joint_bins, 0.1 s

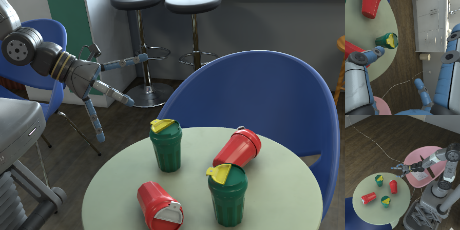R joints -8 4 146 -14 -25 69, 417 79 1053, 79 21 -57, 49 -77 40, 79, tips 0 -49 123, 94 0 110, 0 43 123, -94 0 110. Torso joints 258. Camera 804 -596 1462, -34 79 -51, 94 34 -9

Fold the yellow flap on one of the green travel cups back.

120 137 125 123 128 132 163 128 128 128 128 128 128 128 128 128 128 128 128 128
